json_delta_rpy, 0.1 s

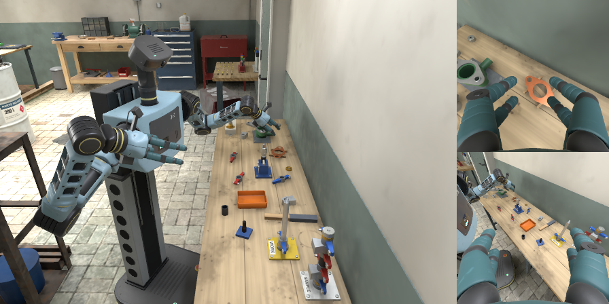R 322 -297 410, 33 82 -47, 94 -33 8, 112, tips 19 -66 131, 19 66 131, -19 66 131, -19 -66 131. L 386 531 148, 41 56 -72, 81 -59 0, 48, tips 19 33 131, 19 -32 131, -19 -33 131, -19 32 131. Base. Camera 796 -925 800, -36 81 -46, 91 41 -1

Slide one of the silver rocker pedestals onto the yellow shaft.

{"left": {"position": {"x": -21.1, "y": 15.9, "z": -4.4}, "rotation": {"roll": 0.3, "pitch": -0.1, "yaw": 4.3}, "grip": 0.44}}
